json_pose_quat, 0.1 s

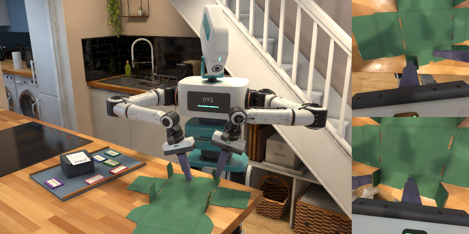R 404 -16 945, 0 29 -96, 0 -96 -29, 0. L 395 108 979, 1 -27 -96, 0 -96 27, 0. Base. Camera 1602 374 1608, -90 -33 -30, -34 94 -2
{"right": {"position": [0.404, -0.016, 0.945], "rotation": [0.149, -0.989, -0.002, -0.002], "gripper": 0.000}, "left": {"position": [0.395, 0.108, 0.979], "rotation": [0.134, 0.991, -0.001, 0.004], "gripper": 0.000}, "base": [0.000, 0.000, 0.000]}

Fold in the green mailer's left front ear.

{"right": {"position": [0.404, -0.013, 0.938], "rotation": [0.150, -0.989, -0.003, 0.001]}, "left": {"position": [0.396, 0.089, 0.964], "rotation": [0.094, 0.996, -0.001, 0.001]}}
